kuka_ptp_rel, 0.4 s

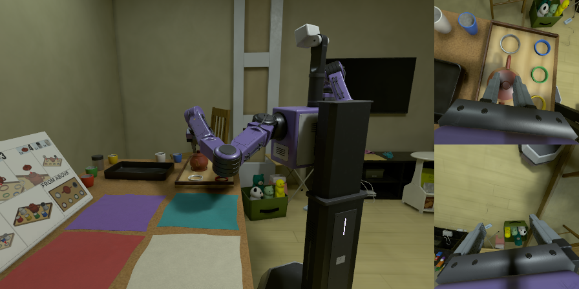R joints 151 0 -45 79 49 -96 -15, 474 -491 258, 0 0 -100, 0 100 0, 94. L joints 115 133 85 135 -52 -98 -170, 323 456 118, 48 -20 -85, -39 -92 0, 30. Torso joints 678. Base. Camera -814 782 410, 91 -34 -22, -35 -94 -1

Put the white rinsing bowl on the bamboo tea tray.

L: PTP_REL {A1 -0.88, A2 -2.13, A3 3.73, A4 -0.97, A5 3.38, A6 -2.28, A7 2.71}
L: GRIP(34.4)
